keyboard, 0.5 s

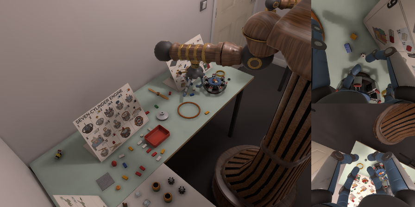R 651 849 1390, 0 100 0, -90 0 -44, 43, tips 0 -32 179, 32 0 179, 0 31 179, -32 0 179. L 197 1123 1322, 0 100 0, -80 0 60, 25, tips 0 23 163, 143 0 160, 0 -22 163, -145 0 159. Base. Camera 1965, -6 70 72, 100 9 0

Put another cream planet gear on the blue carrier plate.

R> x1 L> f30 q1 index 1 0 -1
